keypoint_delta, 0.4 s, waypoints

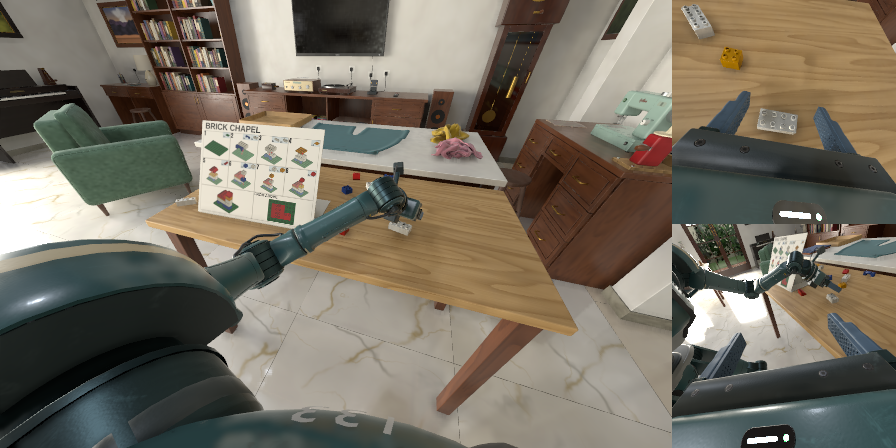R 380 221 91, -73 19 65, 66 -3 75, 110. L 198 367 547, 45 62 64, 82 0 -58, 86. Base. Head 36 37. Camera 1199, 0 61 80, 100 0 0

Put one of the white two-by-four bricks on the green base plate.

L490508483498502502496502499 B500500500
